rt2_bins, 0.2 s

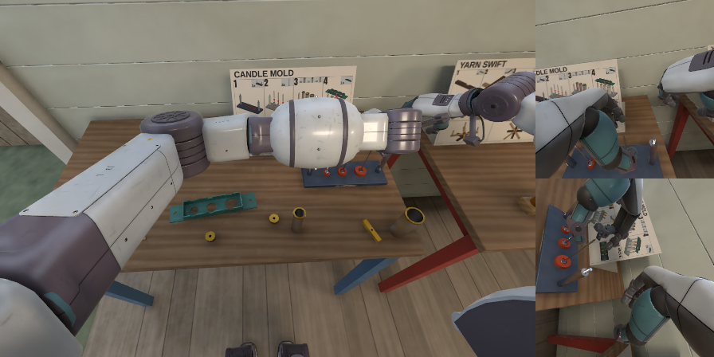R 648 -517 175, 33 -33 -88, 70 71 0, 45, tips 21 25 153, 30 90 155, 6 91 154. L 588 -357 168, 14 -38 -92, -96 -26 -4, 41, tips 25 -21 150, 25 -102 154, 7 -61 123. Base. Head -3 55. Camera 104 -4 694, 57 -3 -82, -5 -100 0

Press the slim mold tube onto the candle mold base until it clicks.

0 128 128 128 128 128 128 159 128 128 128 128 128 128 128 128 128 128 128 128 128 128 128 15 126 141 127 132 119 127 129 100 138 128 128 128 128 128
